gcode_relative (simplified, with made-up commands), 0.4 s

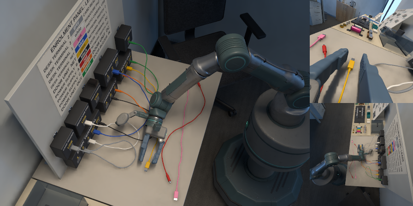R 458 555 46, -20 91 -35, 97 25 8, 36. Base. Camera 117 1003 1254, 30 -48 -82, -86 -52 -1

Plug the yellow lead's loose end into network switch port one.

G91 G1 X-7.5 Y-4.2 Z-13.4 A0.0 B0.0 C-0.4 S21.0
